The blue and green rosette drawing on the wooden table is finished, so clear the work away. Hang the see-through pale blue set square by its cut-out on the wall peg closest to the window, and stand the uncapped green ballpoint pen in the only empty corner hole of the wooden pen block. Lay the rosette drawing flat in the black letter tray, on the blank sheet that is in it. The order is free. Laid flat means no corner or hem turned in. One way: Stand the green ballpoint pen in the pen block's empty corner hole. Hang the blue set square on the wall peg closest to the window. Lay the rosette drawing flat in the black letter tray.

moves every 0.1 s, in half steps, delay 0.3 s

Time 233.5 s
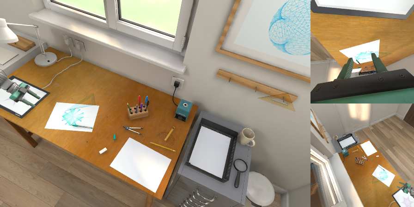C552 R334745433563577492512500599054e224661465

B546499500
B556499500
B562500500
B564500500
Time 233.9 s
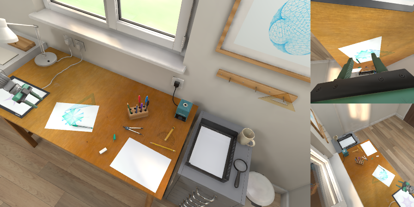C552 R342745429563577492512500599054e236661460

B563499500
B560499500
B554500500
B544500500
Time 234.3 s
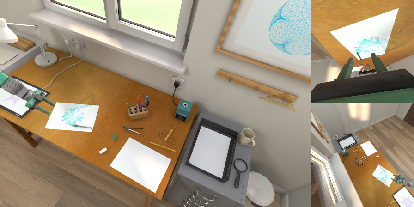C552 R366745417564577492512500599054e260662449

B532499500
B519500500
hold
hold
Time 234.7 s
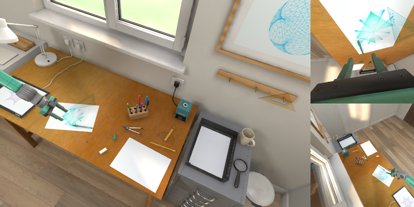C552 R385745409564577492512500599054e275662442

hold
hold
hold
R511520498500500500491
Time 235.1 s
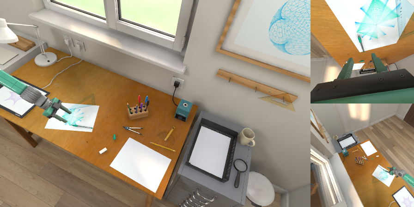C552 R389745407563577492512500599054e279662440

R523544496500500500477
R537568494e552542493
R537580494500498500500e558546487
R529576496
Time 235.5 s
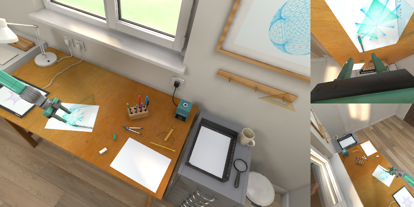C552 R390747407564577492512500599035e281664439

R512562495
R500540500
R500522500
R498512501
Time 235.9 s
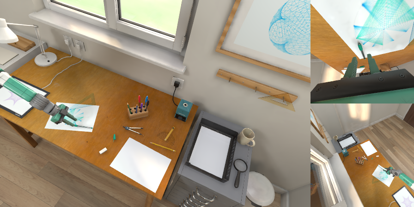C552 R396760406564577493511501599031e289670437

hold
hold
hold
R500500500500500500469
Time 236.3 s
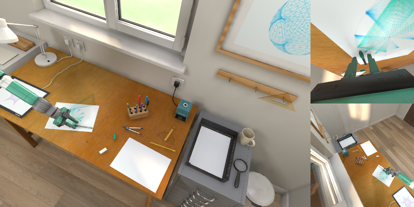C552 R396766406564577493511500599031e291673435

hold
hold
hold
hold
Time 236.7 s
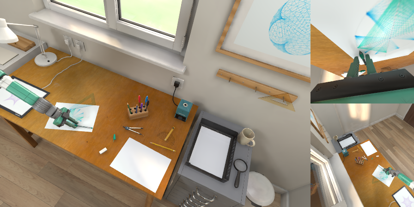C552 R396766406564577493511500599011e291673435

hold
R500472500
R504444502498498501500
R519430510487488503500
R540436516471476506500e515488532
R561448524458464510500e530500529
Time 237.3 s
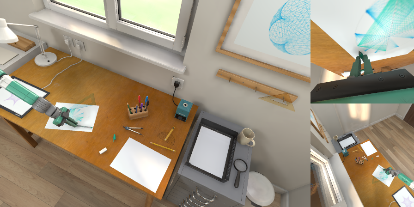C552 R396763406564577493511500599010e291672436

R570458527448458513500e543508526
R576464530445456513500e550512521
R577464531444454514500e550514512
R576464530446454514500
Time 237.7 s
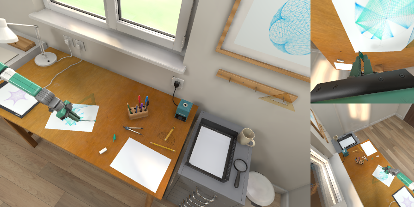C552 R406751410561578487489525596010e295670443

R574464531446454514500
R573466532446454514500
R571466534446452517500
R570464535448452519500
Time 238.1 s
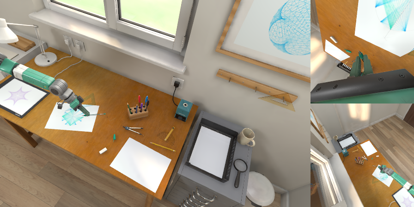C552 R421744416559577476458554573010e305673445

R565464536448452519500
R562464539449454520500
R562462539449452523500
R560462538450454525500
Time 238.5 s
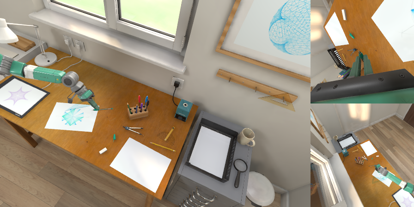C552 R434737423558574467433567533010e315679440

R555464540450454525500
R552464542451454526500
R552462545451454529500
R552462545451454529500
